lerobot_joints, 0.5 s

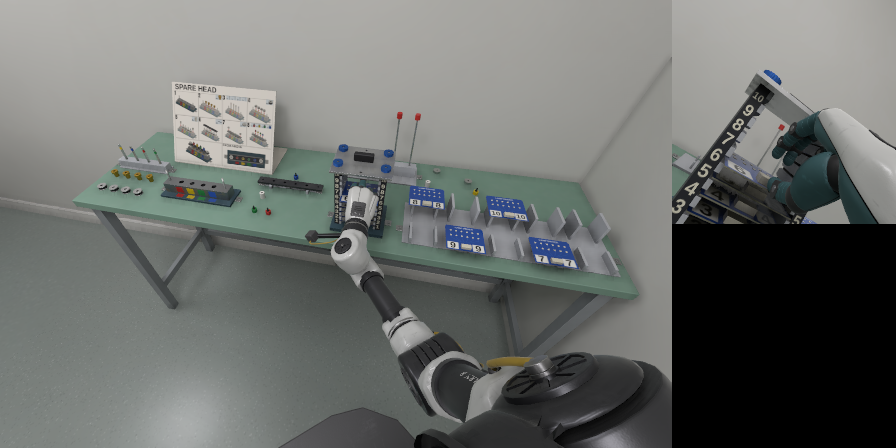R joints 19 14 58 -105 -38 120, 622 -412 150, 65 -56 -51, 39 -33 86, 20, tips 15 29 124, 24 64 126, 6 65 125, -10 40 65, -22 40 59. Torso joints 413. Base. Head -28 45. Camera 67 -42 713, 62 -33 -71, -47 -88 0
{"j1.pos": 18.9, "j2.pos": 13.8, "j3.pos": 57.7, "j4.pos": -105.0, "j5.pos": -38.0, "j6.pos": 120.2, "grip.pos": 21, "thumb_x.pos": 14.7, "thumb_y.pos": 29.3, "thumb_z.pos": 124.2, "index_x.pos": 24.1, "index_y.pos": 64.3, "index_z.pos": 125.6, "middle_x.pos": 6.3, "middle_y.pos": 64.7, "middle_z.pos": 125.2, "ring_x.pos": -9.8, "ring_y.pos": 40.5, "ring_z.pos": 65.5, "little_x.pos": -21.8, "little_y.pos": 39.5, "little_z.pos": 58.9, "t1.pos": 412.6, "forward.pos": 0.0, "left.pos": 0.0, "turn_left.pos": 0.0, "pan.pos": -27.9, "tilt.pos": 45.1}

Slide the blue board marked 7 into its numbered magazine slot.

{"j1.pos": 21.3, "j2.pos": 15.1, "j3.pos": 51.7, "j4.pos": -115.6, "j5.pos": -40.5, "j6.pos": 131.9, "grip.pos": 21, "thumb_x.pos": 14.6, "thumb_y.pos": 29.3, "thumb_z.pos": 124.1, "index_x.pos": 24.0, "index_y.pos": 64.3, "index_z.pos": 125.6, "middle_x.pos": 6.3, "middle_y.pos": 64.7, "middle_z.pos": 125.2, "ring_x.pos": -9.9, "ring_y.pos": 40.5, "ring_z.pos": 65.8, "little_x.pos": -21.6, "little_y.pos": 39.6, "little_z.pos": 59.0, "t1.pos": 412.6, "forward.pos": 0.0, "left.pos": 0.0, "turn_left.pos": 0.0, "pan.pos": -27.9, "tilt.pos": 45.1}
